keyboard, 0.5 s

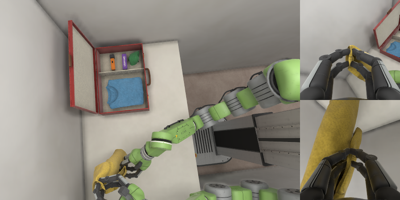R -111 899 -142, -60 61 -51, 76 24 -60, 0, tips 19 -5 147, 18 5 147, -18 7 146, -18 -8 145. L -152 637 -150, -83 50 27, 52 48 71, 0, tips 19 9 145, 18 -6 143, -18 -8 144, -18 7 144. Base. Camera 1257, -1 98 19, 100 1 0

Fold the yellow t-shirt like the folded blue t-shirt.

R> a10 r9 w26 i5 q1 j2 L> a6 r3 s15 i11 q8 l2
